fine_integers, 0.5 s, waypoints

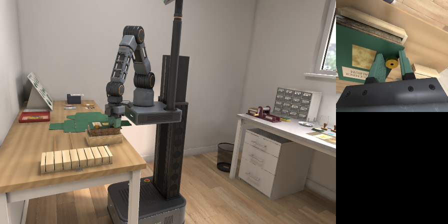R 318 244 104, 0 0 -100, -51 86 0, 30. Base. Camera 612 1355 460, -47 -85 -23, -88 47 8
31772,24446,10421,-8355,30255,65,3012,0,0,0

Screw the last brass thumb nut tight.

31806,24474,10462,-8411,30242,72,12,1,1,-5
